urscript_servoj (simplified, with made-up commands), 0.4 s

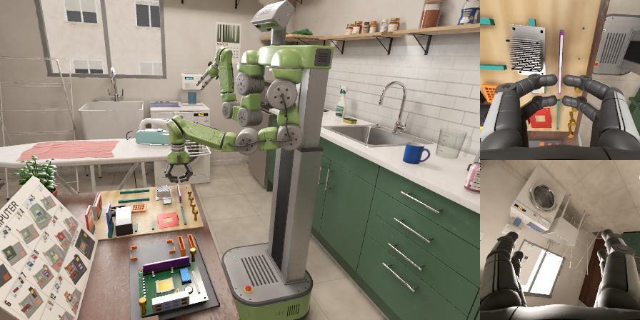R joints 72 -4 84 88 112 157 -7, 221 -633 1228, 24 -75 -62, 74 56 -39, 126, tips 18 -74 147, 18 74 147, -18 74 147, -18 -74 147. L joints -25 -16 80 39 47 -131 74, 467 14 840, 0 1 -100, -100 -2 0, 7, tips 18 11 131, 18 -12 131, -18 -12 131, -18 11 131. Torso joints 669. Base. Camera 557 1222 1381, -28 -90 -34, -96 28 4
right: servoj([1.2604, -0.0721, 1.4714, 1.5330, 1.9589, 2.7406, -0.1276])
right: rq_move(0)
right: set_thumb([0.018, -0.074, 0.147])
right: set_index([0.018, 0.074, 0.147])
right: set_middle([-0.018, 0.074, 0.147])
right: set_ring([-0.018, -0.074, 0.147])
left: servoj([-0.4443, -0.2712, 1.4024, 0.6807, 0.8233, -2.2805, 1.2918])
left: rq_move(241)
left: set_thumb([0.018, 0.011, 0.131])
left: set_index([0.018, -0.012, 0.131])
left: set_middle([-0.018, -0.012, 0.131])
left: set_ring([-0.018, 0.011, 0.131])
set_torso([0.669])
set_base([0.000, 0.000, 0.0000])

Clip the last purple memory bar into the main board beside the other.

left: servoj([-0.4562, -0.2631, 1.3622, 0.6891, 0.8008, -2.2364, 1.2586])
left: set_index([0.018, -0.012, 0.130])
set_base([0.000, 0.000, 0.0001])
